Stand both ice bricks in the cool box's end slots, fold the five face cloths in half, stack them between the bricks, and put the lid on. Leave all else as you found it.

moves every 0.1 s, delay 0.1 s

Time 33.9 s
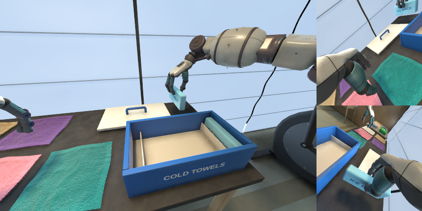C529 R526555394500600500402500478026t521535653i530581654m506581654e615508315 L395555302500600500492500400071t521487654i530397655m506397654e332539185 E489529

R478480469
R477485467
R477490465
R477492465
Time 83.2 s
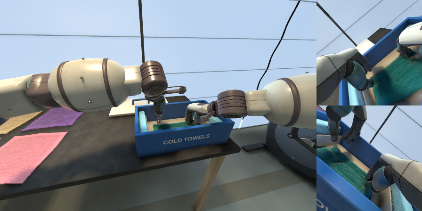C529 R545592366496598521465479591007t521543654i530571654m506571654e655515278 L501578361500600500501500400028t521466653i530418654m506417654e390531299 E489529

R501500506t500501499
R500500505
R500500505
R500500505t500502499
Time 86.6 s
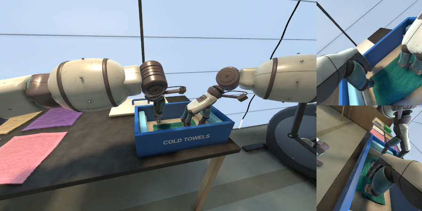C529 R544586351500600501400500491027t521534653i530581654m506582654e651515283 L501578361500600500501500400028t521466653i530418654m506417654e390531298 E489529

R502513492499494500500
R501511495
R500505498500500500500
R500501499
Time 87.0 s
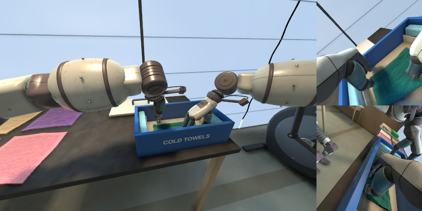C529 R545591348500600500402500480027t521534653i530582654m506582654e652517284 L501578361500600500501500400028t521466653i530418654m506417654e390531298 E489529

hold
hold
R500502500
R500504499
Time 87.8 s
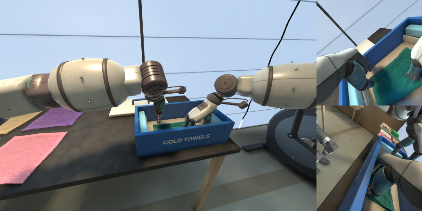C529 R545593347500600500402500480027t521534653i530582654m506582654e652517284 L501578361500600500501500400028t521466653i530418654m506417654e390531299 E489529

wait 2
R500501500
R500502500
Rm501501500
hold
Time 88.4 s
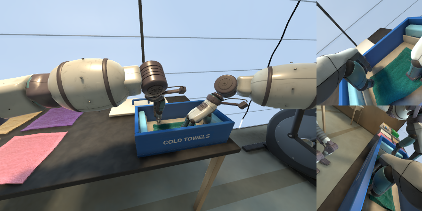C529 R545593347500600500402500481027t521534653i530582654m506582654e652517284 L501578361500600500501500400028t521466653i530418654m506417654e390531299 E489529

R500502500
hold
Rm500502501
hold
R501502500
Ri500501500
Rm499502502
hold
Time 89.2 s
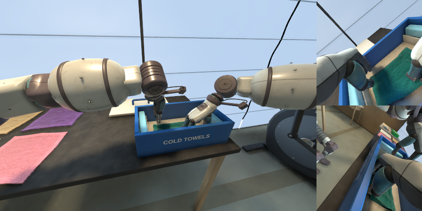C529 R545593347500600500402499481028t521534653i530582654m506582655e652518284 L501578361500600500501500400028t521466653i530418654m506417654e390531299 E489529

hold
Rt500502500i500498500m500499500
Rt501507499i500496499m500497499
Rt502514497i500491498m500495498
R500502500t502518495i499489497m501493498
Rt502520493i499487496m501491497
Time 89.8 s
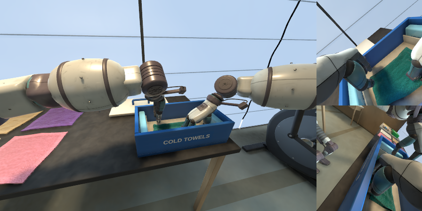C529 R545594347500600500402499480018t522541652i530578653m506581654e652518284 L501578361500600500501500400028t521466653i530418654m506417654e390531299 E489529

Rt501513495m500492498
R501502500t500505499i500496499m500495499
Rt500499501i500499500
Rt500496502i500501501m500500501
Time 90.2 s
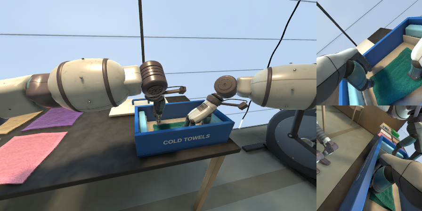C529 R545594347500600500402500480000t523555648i529570651m506572652e652518284 L501578361500600500501500400028t521466653i530418654m506417654e390531299 E489529

Rt500494503i500501502
R500502500t499493503i500502502m500501502
Rt499494502i500502501
Rt499496502m500500502
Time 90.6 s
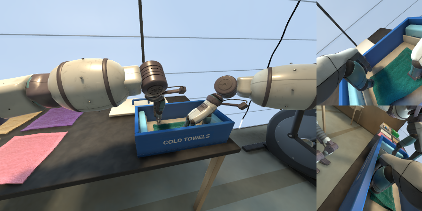C529 R545594347500600500402500480002t522549651i529571653m506572652e652518284 L501578361500600500501500400028t521466653i530418654m506417654e390531299 E489529

Rt500497501
Rt500498501i501502501m500501501
Rt500497501i501503501m500503501
R501503501t500497501i500502501
Rt500497501
Rt500499501i500499501m500501502
Rt500504499i500498499m500500501
Rt501510497i500494498m500498500
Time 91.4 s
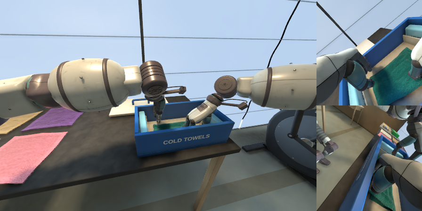C528 R545594347500600500402500480007t522545653i530573654m506572653e652518284 L501578361500600500501500400028t521466653i530418654m506417654e390531299 E489529

R500503500t501513496i500493497m500497499
Rt502516495i500490497m500495499
Rt502516494i500490496m500494498
R501502501t503520491i499487495m500492497
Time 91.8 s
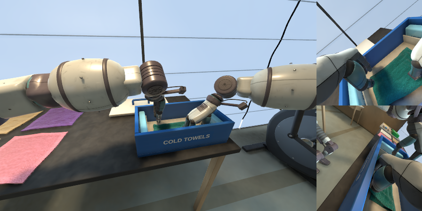C529 R545594347500600500402500480000t522554650i530568652m506570653e652518284 L501578361500600500501500400028t521466653i530418654m506417654e390531299 E489529

Rt503521490i499485493m500491496
Rt503521490
hold
Ri499485494
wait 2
R501499501t504521490
R501498501
R501496501i500484493
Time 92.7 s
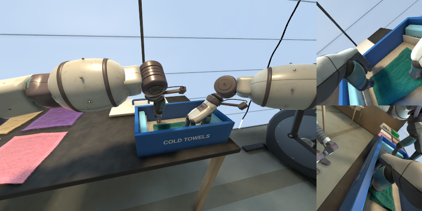C529 R545593347500600500402500480000t521555650i530567653m505570653e652518284 L501578361500600500501500400028t521466653i530418654m506417654e390531299 E489529

R501493502m501491496
R501491503
R501492504
R501493505t503522490
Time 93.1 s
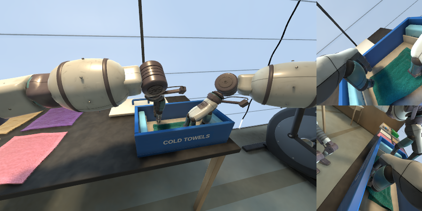C529 R545591348500600500402500480000t522555650i532566653m506569653e652517284 L501578361500600500501500400028t521466653i530418654m506417654e390531299 E489529

R502494507
R502496508
R503498509m501491496
R503499509
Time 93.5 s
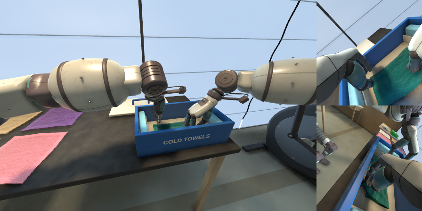C529 R546589350500600499402500480000t522556650i532566653m506569653e651516284 L501578361500600500501500400028t521466653i530418654m506417654e390531299 E489529

R503500509
R502501508
R502502508
R501502507
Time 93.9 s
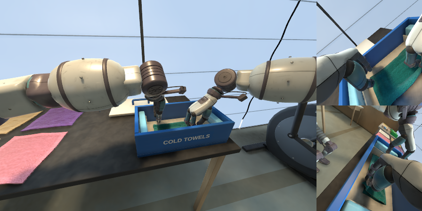C529 R547589354500600499402500480000t522556650i532566653m506569653e650516286 L501578361500600500501500400028t521466653i530418654m506417654e390531299 E489529

R501502505
hold
R501501501
hold
